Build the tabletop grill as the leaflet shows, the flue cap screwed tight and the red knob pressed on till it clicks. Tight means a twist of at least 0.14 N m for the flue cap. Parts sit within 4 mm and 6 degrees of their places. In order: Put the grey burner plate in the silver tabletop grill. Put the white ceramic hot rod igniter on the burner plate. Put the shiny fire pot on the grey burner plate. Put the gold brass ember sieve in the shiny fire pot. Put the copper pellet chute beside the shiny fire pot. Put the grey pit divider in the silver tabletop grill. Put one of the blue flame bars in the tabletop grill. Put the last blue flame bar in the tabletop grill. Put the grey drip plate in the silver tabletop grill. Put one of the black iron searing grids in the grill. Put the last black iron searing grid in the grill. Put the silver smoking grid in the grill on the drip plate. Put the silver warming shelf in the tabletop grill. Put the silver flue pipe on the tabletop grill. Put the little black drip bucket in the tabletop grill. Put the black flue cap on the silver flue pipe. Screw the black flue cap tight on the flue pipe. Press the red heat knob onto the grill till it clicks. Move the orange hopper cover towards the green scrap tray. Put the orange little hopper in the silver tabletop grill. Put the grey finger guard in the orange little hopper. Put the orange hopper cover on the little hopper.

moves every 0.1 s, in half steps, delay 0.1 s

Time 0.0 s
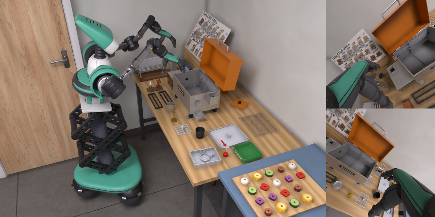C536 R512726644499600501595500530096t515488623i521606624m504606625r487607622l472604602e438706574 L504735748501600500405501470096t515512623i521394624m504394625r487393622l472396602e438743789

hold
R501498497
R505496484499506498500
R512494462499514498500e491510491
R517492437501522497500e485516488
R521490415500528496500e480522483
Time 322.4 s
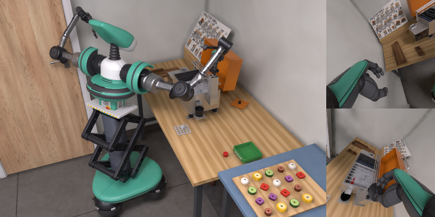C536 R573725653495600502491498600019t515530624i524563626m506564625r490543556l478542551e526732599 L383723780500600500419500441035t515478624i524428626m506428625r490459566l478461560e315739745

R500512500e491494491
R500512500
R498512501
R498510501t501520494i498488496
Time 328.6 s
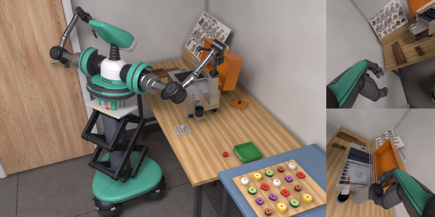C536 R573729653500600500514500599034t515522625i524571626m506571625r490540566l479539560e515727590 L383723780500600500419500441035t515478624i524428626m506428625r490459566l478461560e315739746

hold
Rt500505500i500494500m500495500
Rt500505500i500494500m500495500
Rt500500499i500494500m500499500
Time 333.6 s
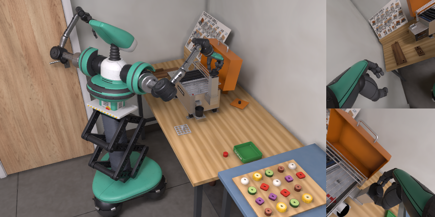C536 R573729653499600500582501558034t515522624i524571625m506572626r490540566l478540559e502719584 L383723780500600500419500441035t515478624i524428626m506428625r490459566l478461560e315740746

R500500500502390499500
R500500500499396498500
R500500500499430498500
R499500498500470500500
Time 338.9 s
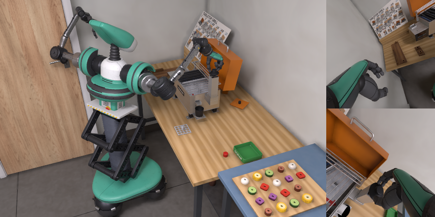C536 R573729653499600500587501549035t515522625i523572626m507572625r490540566l478539559e502718584 L383723780500600500419500441035t515478624i524428626m506428625r490459566l478461560e315739746

R502500499502390499500
R502500499499394498500
R500500500499430498500
R500500500500470500500
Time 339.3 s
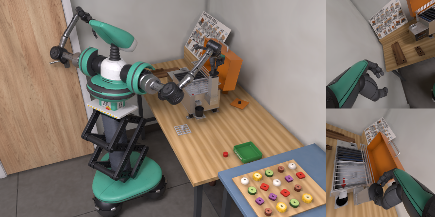C536 R573729653500600500520500598035t515522625i523572626m507572625r490540566l478539559e515728590 L383723780500600500419500441035t515478624i524428626m506428625r490459566l478461560e315740746

hold
hold
Rt500503500i500497500m500498500
Rt500506500i500494500m500495500
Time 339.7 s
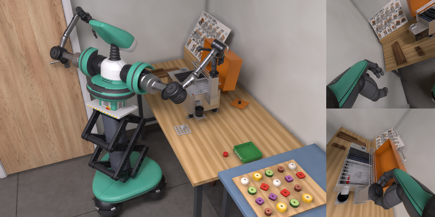C536 R573729653500600500514500599035t515522625i523572626m507572625r490540566l478539559e515728590 L383723780500600500419500441035t515478624i524428626m506428625r490459566l478461560e315739746

Ri500494500m500495500
Rt500505500i500494500m500495500
Rt500505500i500494500m500495500
Rt500500499i500494500m500495500
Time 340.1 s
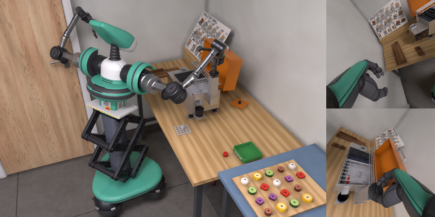C536 R573729653500600500515500599024t515527625i523565626m507567625r490540566l478539559e515728590 L383723780500600500419500441035t515478624i524428626m506428625r490459566l478461560e315739746

Rt500504499i500497499m500498499
Rt501514496i499495498m499495497r500500498l501500499
Rt502524493i499492497m499492496r500500497l501501497
Rt503525492i498490497m499490496
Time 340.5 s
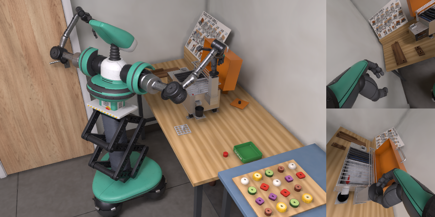C536 R573729653499600500515500599020t515528624i524563626m506565625r490540565l479539559e515728590 L383723780500600500419500441035t515478624i524428626m506428625r490459566l478461560e315739746

Ri498489496m500489496r500500497l501500497
Ri498488496m500488495r500500497l500500498
R498500501500506500500t502522492l500500498
R500500500500540500500r500500497l500500498
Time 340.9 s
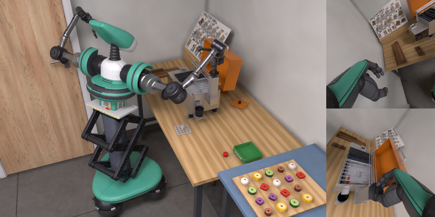C536 R573729653500600500515500599019t515530624i524562625m506565625r491540561l479540555e515728590 L383723780500600500419500441035t515478624i524428626m506428625r490459566l478461560e315739746

R500498500498582501500
R497498499498604501500i498489496r499501497l500501498
R498500501500610500500
R500498500499610498500
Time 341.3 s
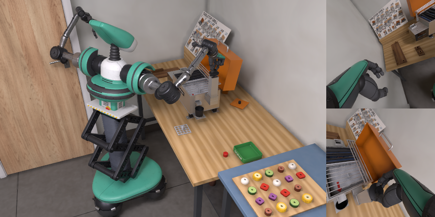C536 R573730653499600499566501575019t514530624i524562625m506565625r490541558l479540553e507724585 L383723780500600500419500441035t515478624i524428626m506428625r490459566l478461560e315739746

R501498502499610498500t504523492r500501498l500501499
R499498503499610498500
R499498503502610499500
R499498503502610499500
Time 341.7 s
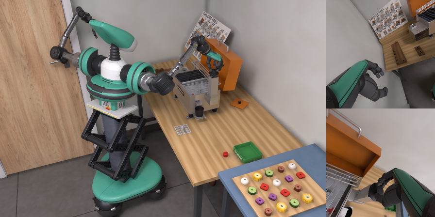C536 R573730653499600499600501506018t514530624i524561625m506565625r490542556l478541551e499710586 L383723780500600500419500441035t515478624i524428626m506428625r490459566l478461560e315739746

R499498503500610500500
R499496503500610500500
R500496504500606500500
R501498502500570500500
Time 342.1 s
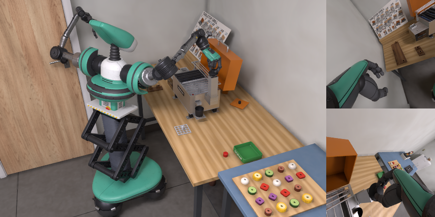C536 R573730653499600500568500426018t515530624i524561625m506565625r490542556l478542551e506692602 L383723780500600500419500441035t515478624i524428626m506428625r490459566l478461560e315739746

R500498500500528500500
R499498498
hold
hold
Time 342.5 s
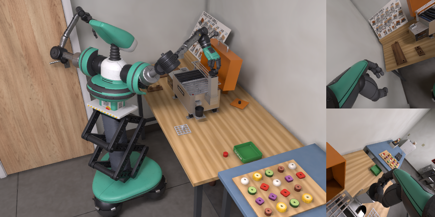C536 R573730653500600500558500418018t515530624i524561625m506565625r490542556l478542551e507691605 L383722780500600500419500441035t515478624i524428626m506428625r490459566l478461560e315739746

hold
hold
R498496501
hold
hold
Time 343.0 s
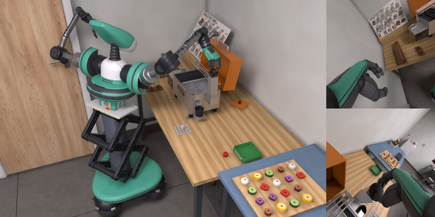C536 R573730653499600500558500419019t515529624i524562625m507565625r490542556l478542551e507691605 L383723780500600500419500441035t515478624i524428626m506428625r490459566l478461560e315739746

hold
Rt502513496i499494498m500493498r500501500
Rt500501500i500499500m500499500r500500499
Rt500499500i500501500m500501500r500499500
Rt500499500i500502500m500502500r500499500
Rt500499500i500502500m500502500
Rt500498500i500503500m500502500r500501500
Rt500495500i500507500m500506500r500500503l500499502
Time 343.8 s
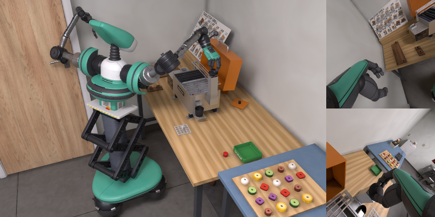C536 R573729653500600500558500419024t514527625i524564625m507568626r490541556l478542551e507691605 L383723780500600500419500441035t515478624i524428626m506428625r490459566l478461560e315739746

Rr500499504l500499503
Ri499505500r500499507l501497504
Rm500500499l501499505
R500500500500482500500m500498500r500500504
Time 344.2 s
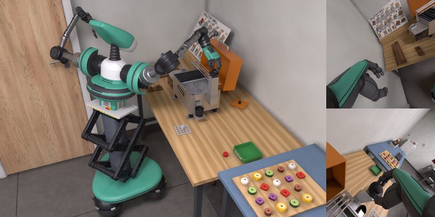C536 R573729653499600500558500419034t514523625i524571625m507573626r490540560l478540554e507691605 L383723780500600500419500441035t515478624i524428626m506428625r490459566l478461560e315739746

R501500497500440500500l500500503
R500500496500406500500r500500502e472558425
R499500494500392500500l500500502
R500500496500390500500
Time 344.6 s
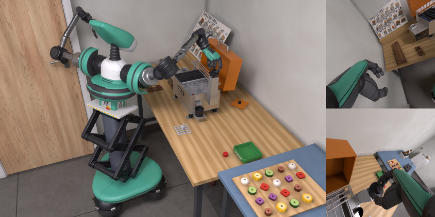C536 R573729653499600500584501446034t514522625i523571625m507571626r490540565l479539559e504697597 L383723780500600500419500441035t515478624i524428626m506428625r490459566l478461560e315739746

R502502499500390500500e478576446
R500502500500392500500
R499500498500392500500
R499498498500390500500
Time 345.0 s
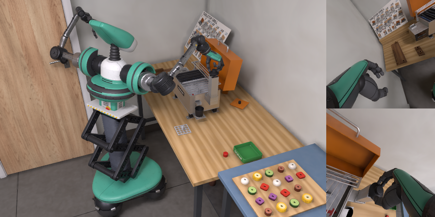C536 R573730653499600500595501531034t514522625i523571625m507571626r490541566l479539560e501716584 L383723780500600500419500441035t515478624i524428626m506428625r490459566l478461560e315740746

R501500497502390499500
R501500497502390499500
R502500499499390498500
R501500502499408498500
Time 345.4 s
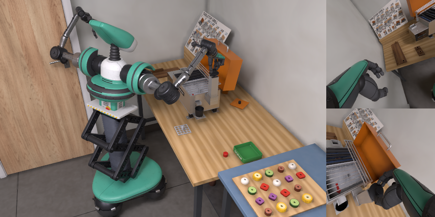C536 R573729653499600500554500584034t514522625i523571625m507571626r490541566l479539560e507725585 L383722780500600500419500441035t515478624i524428626m506428625r490459566l478461560e315740746

R500500500500450500500
R499500498
hold
hold
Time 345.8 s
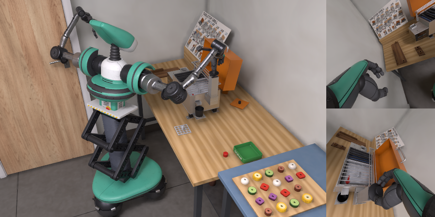C536 R573729653500600500515500599034t514522625i523571625m507571626r490541566l479539560e515728590 L384723780500600500419500441035t515478624i524428626m506428625r490459566l478461560e315740746

hold
hold
R502502499
hold
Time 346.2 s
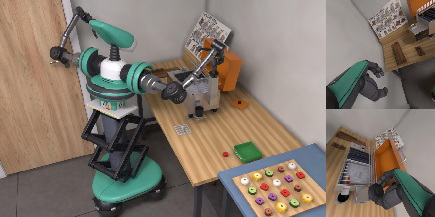C536 R573730653499600500515500599034t514522625i523571625m507571626r490541566l479539560e515728590 L383723780500600500419500441035t515478624i524428626m506428625r490459566l478461560e315740746

hold
hold
Rt501506500i500495500m500494500
hold
R502500499i500495500m500494500
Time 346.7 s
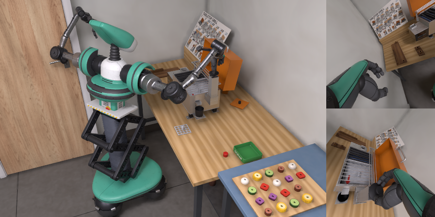C536 R573730653499600500515500599032t515523625i523570625m507570626r490541566l479539560e515728590 L383723780500600500419500441035t515478624i524428626m506428625r490459566l478461560e315740746

Rt500505500i500495500m500494500
Rt500499500i500495500m500499500
Rt500499500i500495500
R500500500t500504499i500498500m500496499
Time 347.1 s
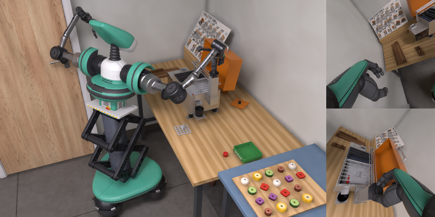C536 R573730653500600500515500599023t515526625i524564626m507565626r490541566l479539560e515728590 L383723780500600500419500441035t515478624i524428626m506428625r490459566l478461560e315740746

Rt501515496i499496498m499492497r500500499l500500498
R500500500500520500500t501520494i499494497m499490496r500500497l501500497
R500500500500562500500i499493497
R499500498500594500500t502519495i499493498m500490496r500500497l501501497
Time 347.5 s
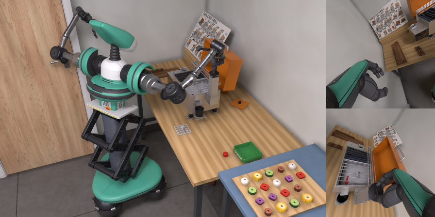C536 R573730653499600500534501594020t515529624i524562625m506564626r490541563l479539557e511726588 L383723780500600500419500441035t515478624i524428626m506428625r490459566l478461560e315740746

R497498499500608500500t502521494i499492498m500488496r500500497
R500498500500610500500t503523493i499491498m499487495l500500498
R501500502500612500500t503523492i498490497r500500497l500500498
R501500502500612500500m499486494l500500498
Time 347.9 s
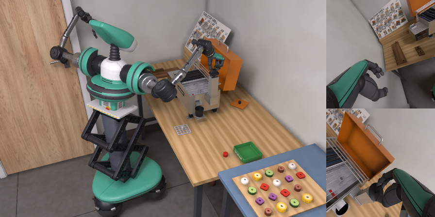C536 R573730653499600500590501543019t515529624i524562625m506564626r490540560l479540555e500716584 L383723780500600500419500441035t515478624i524428626m506428625r490459566l478461560e315740746

R498498501500610500500r500501497l500501498e497428529
R499498503500610500500
R499498503500610500500r499501498l500501498
R499498503500610500500
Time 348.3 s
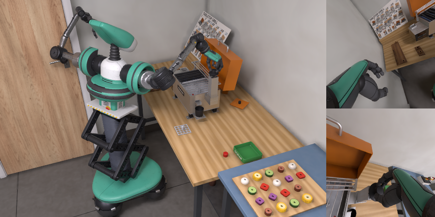C536 R573730653499600500597501476019t515529624i523562625m506564626r490541558l479541553e500705589 L383722780500600500419500441035t515478624i524428626m506428625r490459566l478461560e315739746

R500498504500610500500
R500498504500590500500r500501499
R499498503500548500500
hold
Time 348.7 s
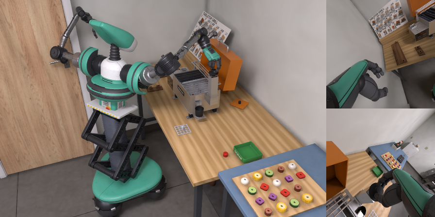C536 R573730653500600500559500419019t515529624i523562625m506564626r490542556l478541551e507692603 L383723780500600500419500441035t515478624i524428626m506428625r490459566l478461560e315739746

hold
hold
Rt501513496i499494498m500493497
Rt500501500i500499500m500499500
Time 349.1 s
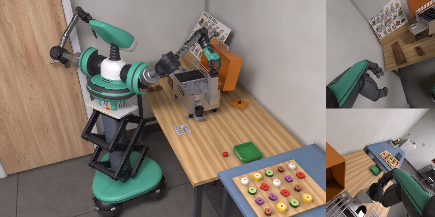C536 R573730653500600500558500418019t515529624i523562625m506564626r490542556l478541551e508691605 L383722780500600500419500441035t515478624i524428626m506428625r490459566l478461560e315739746

Rt500499500i500501500m500501500
Rt500499500i500502500m500502500
Rt500499500i500502500m500502500
Rt500498500i500503500m500503500
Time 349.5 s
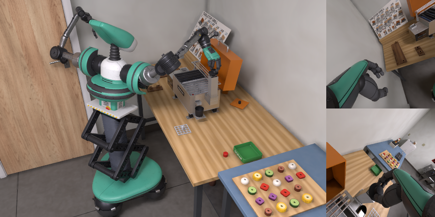C536 R573730653500600500558500418023t515527625i523564625m506566626r490542556l478541551e508691605 L383723780500600500419500441035t515478624i524428626m506428625r490459566l478461560e315739746

Rt500494500i500507500m500506500r500499502l500499502
Rt500495500r500498506l500499503
Rt500497500m500503500
Rl501499505
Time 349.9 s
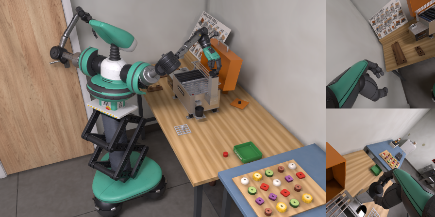C536 R573730653500600500558500418035t515522625i524571625m506572626r490540561l478540554e508692605 L383723780500600500419500441035t515478624i524428626m506428625r490459566l478461560e315739746

R502498499500480500500r500500502e491504487
R501500497500440500500r500500502l501499504
R500500496500406500500r500500502l500500502
R499500494500392500500r500500502l500500502e467570425
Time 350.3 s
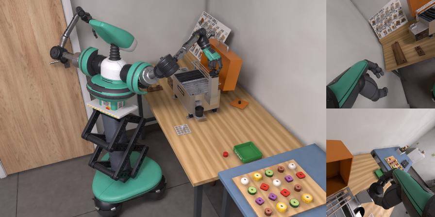C536 R573730653499600500578501438035t515522625i524571625m506572626r490540564l479539558e506694601 L383723781500600500419500441035t515478624i524428626m506428625r490459566l478461560e315739746

R500500496500390500500r500500502l500500501
R499502498500392500500
R500502500500390500500
R502500499500390500500
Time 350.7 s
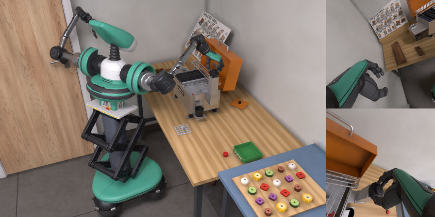C536 R573730653499600500598501521035t515522625i524571625m506572626r490540566l479539560e500713585 L383723780500600500419500441035t515478624i524428626m506428625r490459566l478461560e315739746

R501500497500390500500
R499500498499390498500
R500500500501390497500
R500500500502390499500
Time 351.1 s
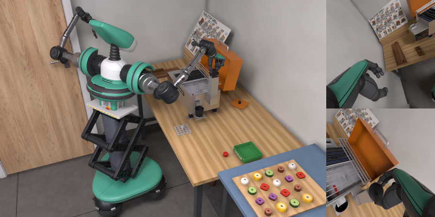C536 R573730653499600500553501585035t515522625i524571625m506572626r490540566l479539560e507725585 L383722780500600500419500441035t515478624i524428626m506428625r490459566l478461560e315739746

R502500499500410500500
R502500499500450500500
hold
hold
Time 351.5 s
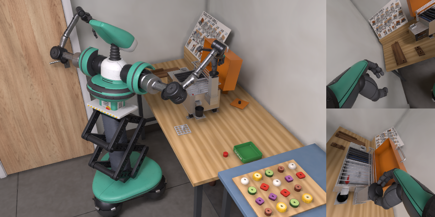C536 R574730653500600500514500599035t515522625i524572625m506572626r490540566l479539560e515728590 L384723780500600500419500441035t515478624i524428626m506428625r490459566l478461560e315739746

hold
hold
Rt500503500i500497500m500496500
R500500500t500506500i500495500m500494500
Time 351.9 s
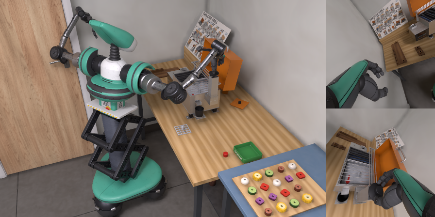C536 R573730653499600500515500599035t515522625i524571625m506572626r490540566l479539560e515728590 L383723780500600500419500441035t515478624i524428626m506428625r490459566l478461560e315739746

Rt500506500i500495500m501494499
Rt500506500i500495500m501494499
Rt500506500i500495500m500494500
Rt500500499i500495500m500499500
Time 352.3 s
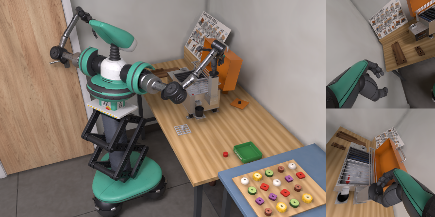C536 R573730653499600500515500599023t515527625i524565626m507566626r490540566l479539560e515728590 L383723780500600500419500441035t515478624i524428626m506428625r490459566l478461560e315739746

Rt500503499i500499500m500498499
Rt501511497i499496499m500495498r500500499l500500499
R500500500500506500500t502520495i499493498m499491497r500500497l500500497
R499500498500540500500l501500497
R497500499498580501500i499492497r500500497
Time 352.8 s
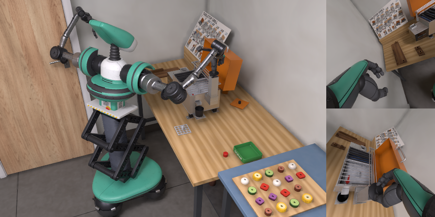C536 R573730653499600500519500598020t515529625i524564626m506565626r490540564l478539558e513727588 L383723780500600500419500441035t515478624i524428626m506428625r490459566l478461560e315739746

R497500499498604501500t502519494i499491497m500490496r500500497l501501498
R498500501500610500500t502521493l501500498
R501500502499612498500t503523492i498490497m500488495r500500497l500500498
R501500502499610498500t503524492r500500497l500500498
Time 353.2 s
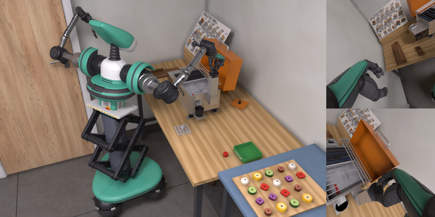C536 R573730653499600500573501568019t514529625i524563625m506565626r490540561l479540555e503721584 L383723780500600500419500441035t515478624i524428626m506428625r490459566l478461560e315739746

R501498502500610500500m499487495l500500498
R499498503500610500500i498489496r500501498l500501498
R499498503500610500500
R499498503500610500500
